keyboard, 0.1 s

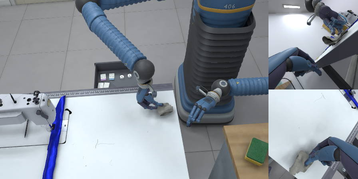R 55 1004 731, 63 78 2, -77 63 -5, 7, tips 16 26 144, 15 58 142, 6 36 75, -9 32 71. L 198 1053 656, -51 64 -57, 43 77 48, 2, tips 17 -29 144, 15 -58 143, 6 -34 82, -9 -31 70. Camera 1148, -4 77 64, 100 5 0

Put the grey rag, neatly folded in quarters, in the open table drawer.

R> d4 r5 s1 q1 j1 x1 L> x1
